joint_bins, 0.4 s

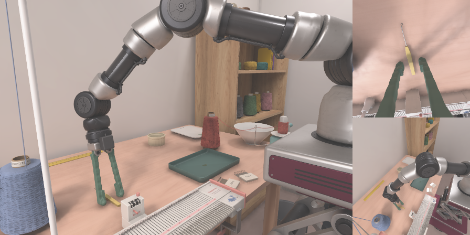R joints -35 67 0 70 7 53 27, 511 363 18, -22 -2 -98, 6 -100 0, 40. Torso joints 215. Camera -28 629 361, 70 -68 -21, -70 -71 -1

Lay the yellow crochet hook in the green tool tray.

128 129 128 127 128 128 128 20 128
